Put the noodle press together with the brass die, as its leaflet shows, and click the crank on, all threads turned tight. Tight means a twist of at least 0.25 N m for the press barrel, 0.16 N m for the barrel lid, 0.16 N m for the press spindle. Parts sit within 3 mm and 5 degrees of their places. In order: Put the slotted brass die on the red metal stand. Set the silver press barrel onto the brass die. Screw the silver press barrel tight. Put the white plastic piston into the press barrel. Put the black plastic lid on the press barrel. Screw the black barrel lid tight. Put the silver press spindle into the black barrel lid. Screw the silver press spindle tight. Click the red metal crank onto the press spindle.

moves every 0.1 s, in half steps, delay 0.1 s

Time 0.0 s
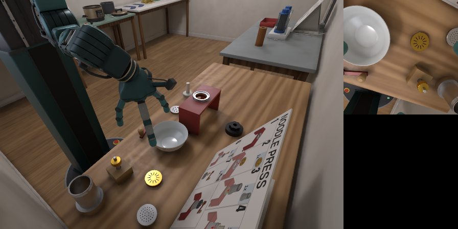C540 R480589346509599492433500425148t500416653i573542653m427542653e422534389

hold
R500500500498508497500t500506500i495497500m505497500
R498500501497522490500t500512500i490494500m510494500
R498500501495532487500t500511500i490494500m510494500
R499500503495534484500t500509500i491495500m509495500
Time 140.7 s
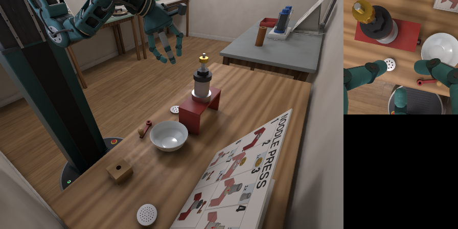C540 R499561397534594493424523440043t500470652i526515653m474515653e410540411

hold
R497504499498498501500
R484514499496494498500
R471530496494488495500
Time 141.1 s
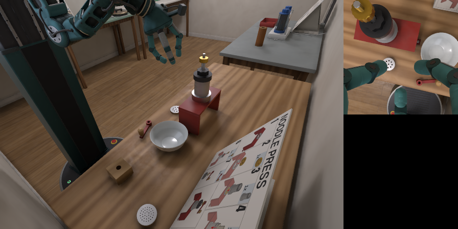C540 R498562397534594493424523439043t500470652i526515653m474515653e410540411

R462552495490482492500
R461572496487478492500
R462586495487476495500
R467592494487476499500
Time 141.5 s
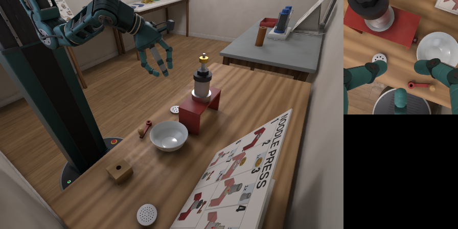C540 R490575396540591491435521427043t500470652i526515653m474515653e399543415

R471592496487476506500
R471590496489474512500
R472586495494474519500
R475580495497476524500
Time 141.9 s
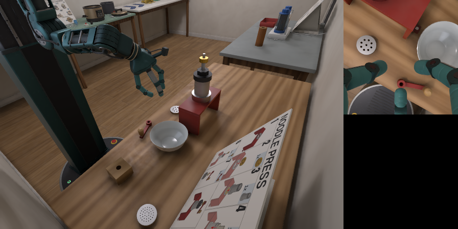C540 R483595395536593491450511414043t500470652i526515653m474515653e395543416

R477572494499480527500
R477566494500480529500
R477560494502480528500
R475556495505482528500
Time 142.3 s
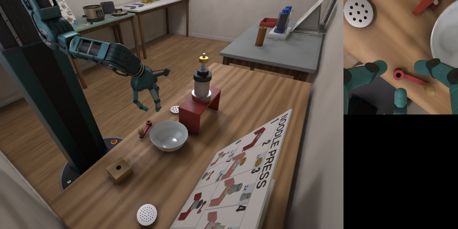C540 R478611394518598495463502407043t500470652i526515653m474515653e402542412

R472546495507484527500
R472532495506486523500
R481516496504492512500
hold
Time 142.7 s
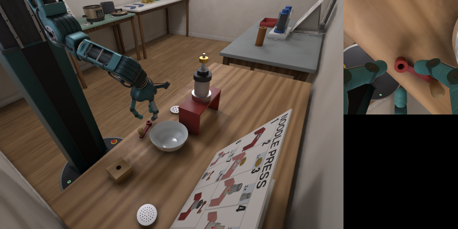C540 R471620393501600500474500403043t500470652i526515653m474515653e412539406

hold
hold
hold
hold
hold
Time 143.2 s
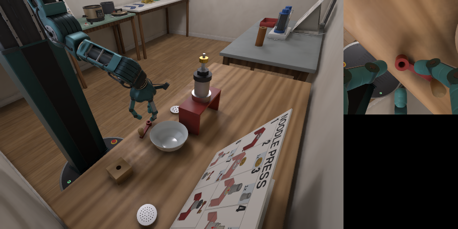C540 R471620393500600500474500403043t500470652i526515653m474515653e412539406

R502500499
hold
hold
hold
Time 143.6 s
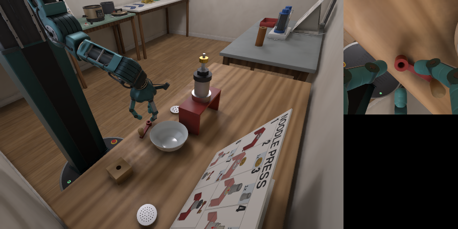C540 R471620393500600500474500403043t500470652i526515653m474515653e413539406

R502514499500506500500t500502499i497498499m503498499
R503528501500510500500t500508497i489494496m511494496
R501532502t500502500i497498499m503498499
R500532500t500507498i491495496m509495496
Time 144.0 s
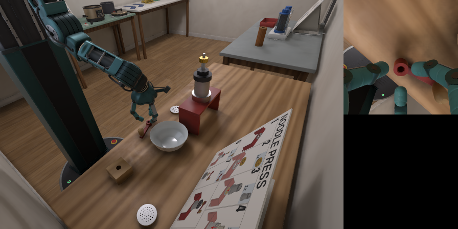C540 R472624393500600500470500405031t500475651i520511651m480512651e414538405

R500530500t500498502i504503502m496502502
R500522500
R500512500
hold
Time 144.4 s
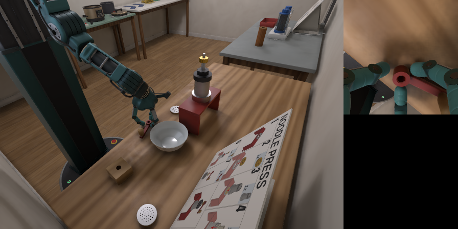C540 R471630393500600500470500405034t500474652i522513652m478513652e417537403

Rt500499500
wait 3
Rt500505500i496498500m504498500
hold
Rt500505500i496498500m504498500
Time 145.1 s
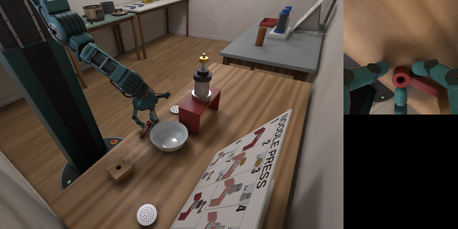C540 R472630393500600500470500405036t500474653i523513652m478513652e417537403

Rt500505500i496497500m504498500
Rt500505500i496498500m504498500
Rt500505500i496497500m504498500
Rt500505500i495497500m504497500
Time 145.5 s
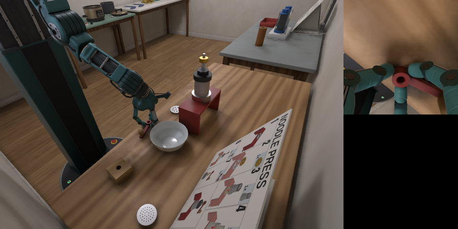C540 R471630393500600500470500405023t500481653i518510653m482510652e417537403

Rt500506497i492496496m508496496
Rt500518490i478487485m523487485
Rt500528482i466480472m534480472
R500494500t500530480i464479469m537479469
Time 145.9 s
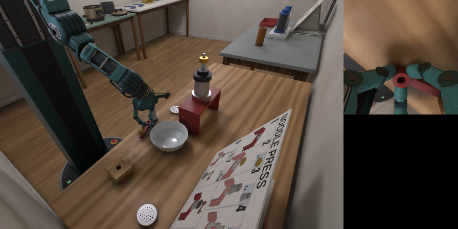C540 R471630393500600500470500405017t500485651i515509652m484509652e417537403

R500482500
R503468501t500527482m537479469
R508454502500502500500
R517438503500506500500
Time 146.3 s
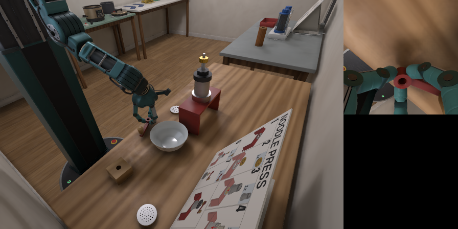C540 R472623393500600500469500405017t500486651i515509652m484509652e414538405

R529422504500508500500
R541414506499508503500
R548412506499508503500
R549414508500508500500
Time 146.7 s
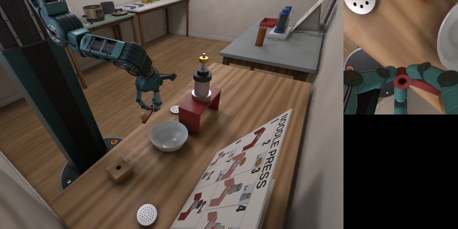C540 R479607394500600500464500407016t500486651i515509652m484509652e414538407

R549416508502508499500
R552416508500508500500
R553416507500508500500t500526483i463480469m537479468
R555418509500508500500i463480469m537480468
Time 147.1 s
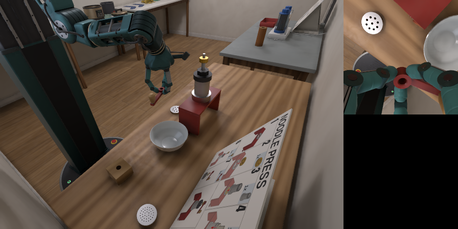C540 R490589396500600500459500409016t500486651i515509652m484509652e421536406

R556420507500508500500i463480469m537480468
R559420508500508500500i463481469m538480468
R559420508500508500500i463481469m538480468
R560424510500508500500i463481469m538480468
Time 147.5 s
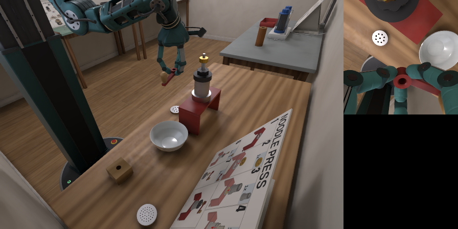C540 R503571398500600500453500412016t500486651i515509652m484509652e432529404

R564426509500508500500i463481469m538480468
R567432509500508500500i463481469m538480468
R567440509500508500500i463481469m538480468
R560454510500508500500t500526484i463481469m538480468
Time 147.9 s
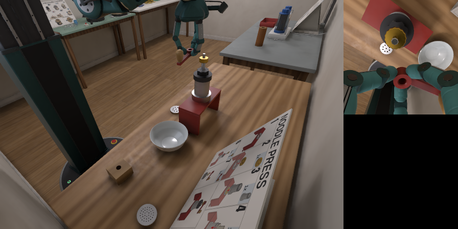C540 R517555400499600500448500415016t500486651i515509652m484509652e446519402

R552470508i463481469m538480468
R535484505499502498500i463481469m538480468
R517494503i463481469m538480468
Ri463482469m538480468
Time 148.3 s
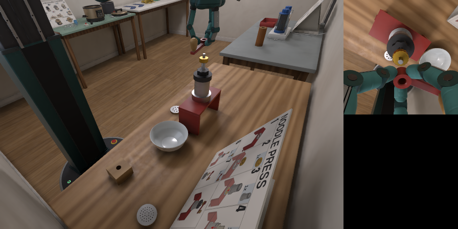C540 R527550401500600500445500417016t500486651i515509652m484509652e455508403

Ri463482469m538480468
R499500498i463482469m538480468
R500506500500504500500i463482469m538480467
R503518501500510500500i463482469m538480467
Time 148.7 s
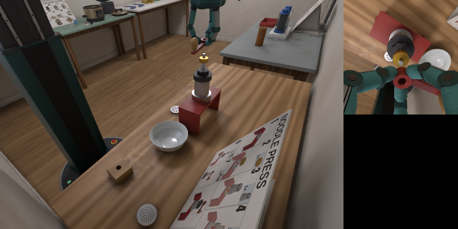C540 R527550401500600500445500417016t500486651i515509652m484509652e455508403

R504526502500510500500i463482469m538480467
R501524502500508500500i462482469m538480467
R501522502i462482469m538480467
R500520500500502500500i462482469m539481467
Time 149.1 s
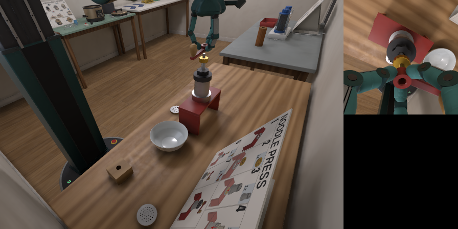C540 R528556402500600500439500421016t500486651i515509652m484509652e454510403

R500518500i462482469m539481467
R498518501i462482469m539481467
R500518500i462483469m539481467
R500520500i462483469m539481467
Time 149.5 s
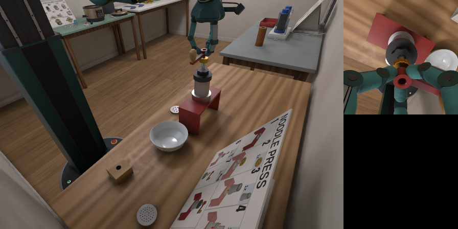C540 R527560402500600500439500421016t500486651i515509652m484509652e453511404

R500512500t500525485i462483469m539481467
R500506500i462483469m538481468
Ri462483469m538481468
Ri462483469m538481468
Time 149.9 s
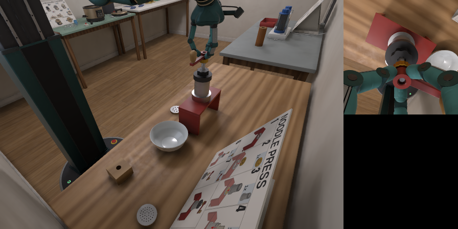C540 R527561402500600500439500421017t500485651i515509651m485509652e453511404

Ri462483469m538481468
R500508500500506500500i462483469m538481468
R500512500502518499500i462483469m538481468
R500518500500520500500i462483469m538481468
R500526500i462483470m538481468
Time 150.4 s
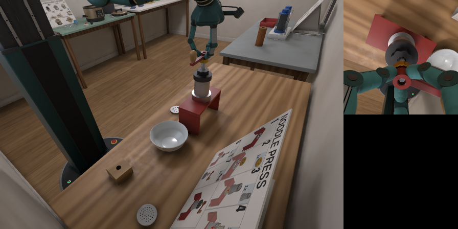C540 R528561402500600500434500425016t500485651i515508651m484509651e452512404

R501532502i462483469m538481468
R501538502t500528482i465480471m536479471
R498540501
hold
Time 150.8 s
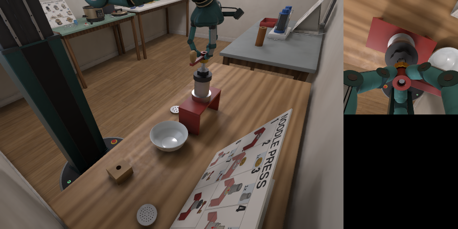C540 R528562402502600500431501428016t500486651i514508651m484509650e452512404

R500530500
R500516500
R498506501
R499496503
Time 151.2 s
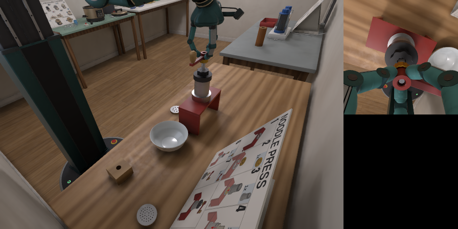C540 R528561402501600500431500427016t500486651i514508651m484509651e452512404

R498492501
R498490501
hold
Rt500527482m537479469
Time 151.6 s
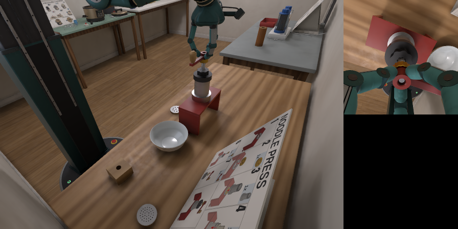C540 R528561402499600500431499427016t500486651i514508651m484509652e452513404

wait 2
Rt500515492i480489488m521488487
R499494503t500501500i499500500m501500500
Rt500499500i501500500m499500500
R498496501t500499500m499500500
R498496501t500498499i500500499m499500499
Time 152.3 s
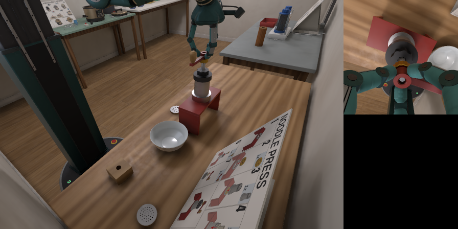C540 R528560402500600500431500428021t500484651i517510652m482511652e452513404

R498492501t500497499i501500499m499501499
R499472498t500490501i507504500m493504500
R497454499501500497500t500487502i511506500m491505501
R486444500499500484500i509505500m493504500
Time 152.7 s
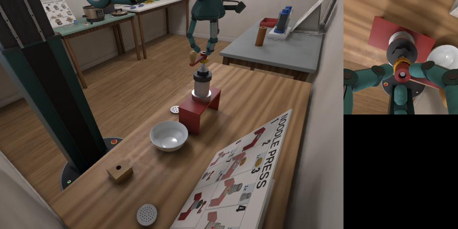C540 R528556402501600500431500428032t500477652i521512652m478513652e452512404

R471446503496500469500i504503500m497502500
R453458506495498457500t500498500
R440474508492498450500
R431486509493498451500t500499500
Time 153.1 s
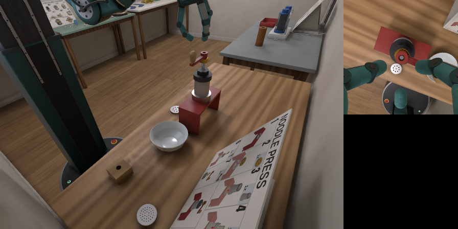C540 R521545403526596497434516427045t500470653i527516652m473515652e442523406

R425490511494498460500
R429492510496498476500
R438496509
R460500506
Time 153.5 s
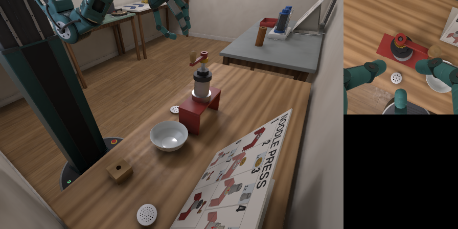C540 R505542405550586494440529425046t500469653i527516652m473515652e416538411

R484502501500500500500
hold
hold
hold
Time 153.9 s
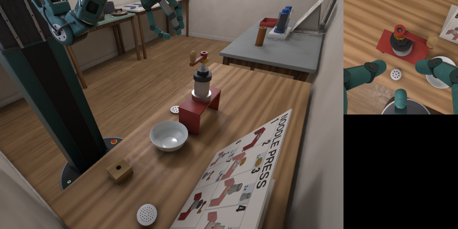C540 R503542405550586494440529425046t500469653i527516652m473515652e414539411

hold
hold
hold
hold
